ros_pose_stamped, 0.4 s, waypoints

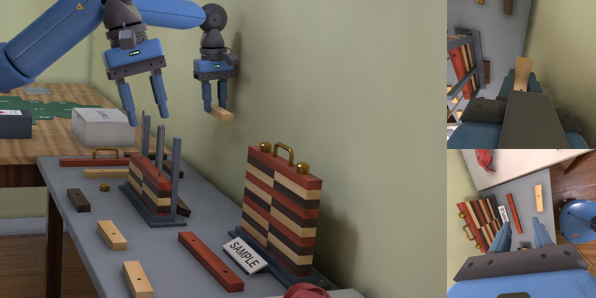R 402 -399 303, 28 -16 -95, -96 5 -29, 44. L 723 102 230, 12 0 -99, 99 -1 12, 30. Base. Camera 85 -1489 520, 38 90 -23, 93 -37 9
right_pose: {position: {x: 0.4016, y: -0.3988, z: 0.3032}, orientation: {x: -0.673, y: 0.722, z: -0.153, w: 0.048}}
right_gripper: {position: 0.0443}
left_pose: {position: {x: 0.7234, y: 0.1021, z: 0.2296}, orientation: {x: 0.710, y: 0.702, z: 0.045, w: 0.041}}
left_gripper: {position: 0.0298}
base: {forward: 0.0000, left: 0.0000, turn_left: 0.000}

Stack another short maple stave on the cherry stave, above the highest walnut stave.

right_pose: {position: {x: 0.4016, y: -0.3987, z: 0.3039}, orientation: {x: -0.673, y: 0.722, z: -0.153, w: 0.048}}
left_pose: {position: {x: 0.6041, y: 0.0303, z: 0.2461}, orientation: {x: 0.710, y: 0.702, z: 0.049, w: 0.038}}
left_gripper: {position: 0.0000}
base: {forward: 0.0002, left: 0.0000, turn_left: 0.000}
